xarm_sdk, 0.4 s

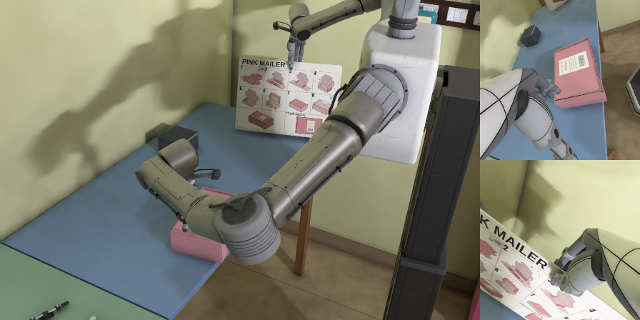R 475 -711 292, -3 18 -98, 16 -97 -18, 0, tips 18 45 134, 25 58 136, 7 57 135, -11 57 130. L 492 264 203, -7 15 -99, -40 90 17, 104, tips 9 10 133, 25 -112 135, 7 -113 135, -11 -113 131. Base. Camera 9 1306 1051, 27 -82 -51, -94 -33 3
right.set_servo_cartesian([475.4, -710.5, 292.2, -169.6, -0.2, 9.4])
right.set_gripper_position(0)
right.move_thumb(17.6, 44.6, 133.6)
right.move_index(24.9, 57.9, 135.7)
right.move_middle(6.7, 57.0, 135.2)
right.move_ring(-11.3, 57.0, 130.2)
left.set_servo_cartesian([492.4, 264.4, 202.6, 170.5, -0.3, -156.0])
left.set_gripper_position(850)
left.move_thumb(8.7, 10.1, 133.0)
left.move_index(24.9, -111.9, 135.0)
left.move_middle(6.6, -113.2, 134.9)
left.move_ring(-11.3, -113.4, 131.3)
base.move(0.0, 0.0, 0.0)

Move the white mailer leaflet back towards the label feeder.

right.set_servo_cartesian([474.9, -710.5, 300.8, -169.2, -0.1, 9.5])
right.move_thumb(21.3, 75.8, 117.2)
right.move_index(21.0, 37.3, 125.4)
right.move_middle(5.2, 46.1, 130.2)
right.move_ring(-11.3, 55.9, 129.4)
left.set_servo_cartesian([491.9, 264.7, 202.7, 170.6, -0.3, -156.0])
left.move_thumb(8.8, 10.2, 133.3)
left.move_index(24.9, -112.8, 135.0)
left.move_ring(-11.3, -113.7, 131.2)
base.move(-0.1, 0.1, 0.0)
